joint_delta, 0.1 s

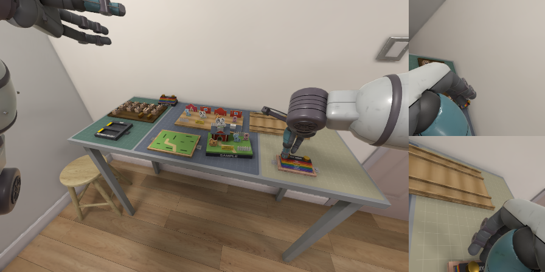R joints 143 51 -116 121 60 -87 110, 708 -248 57, -1 -2 -100, 78 -62 0, 28, tips 21 34 153, 34 82 155, 9 82 154. L joints 87 48 -1 136 48 -104 133, 657 300 447, 76 -62 -21, -54 -77 33, 119, tips 21 14 152, 30 -130 154, 6 -130 154. Torso joints 332. Base. Camera 250 12 455, 78 11 -62, 14 -99 0

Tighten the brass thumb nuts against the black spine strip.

R515572486522468672256501t500500500i500501500m500500500 L502500499499500499500500t500500500 T499 B500500500
